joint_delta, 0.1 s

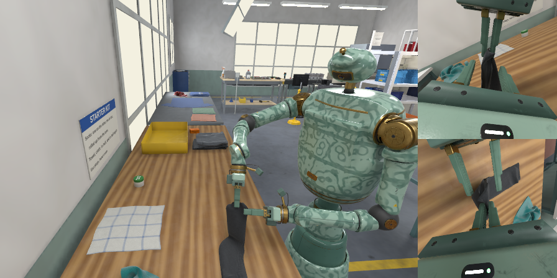R joints 75 16 -86 77 92 -66 -75, 544 30 958, 21 43 -88, 38 79 48, 7. L joints 3 9 -27 96 160 3 171, 513 57 935, 90 -44 -2, -37 -73 -57, 53. Torso joints 396. Base. Camera 911 684 1518, -33 -87 -36, -94 34 2

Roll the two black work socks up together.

R496505503506493508497501 L524488497473501499500499 B500500500
